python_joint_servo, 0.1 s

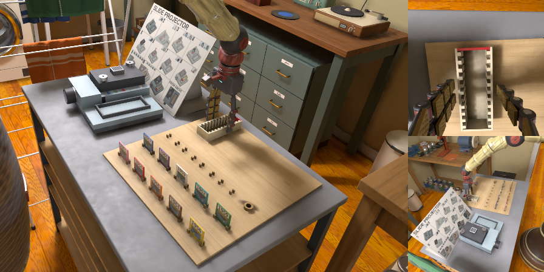R joints -15 74 11 46 1 49 4, 795 202 49, 0 1 -100, 18 -98 -1, 72. Torso joints 396. Base. Camera 226 -590 671, 44 69 -58, 87 -48 10
arm.servo_j([-0.255, 1.289, 0.188, 0.799, 0.009, 0.859, 0.071])
arm.gripper.move(0.072)
torso.move(0.396)
base.move(0.000, 0.000, 0.000)

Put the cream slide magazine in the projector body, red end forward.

arm.servo_j([-0.256, 1.291, 0.191, 0.798, 0.005, 0.847, 0.075])
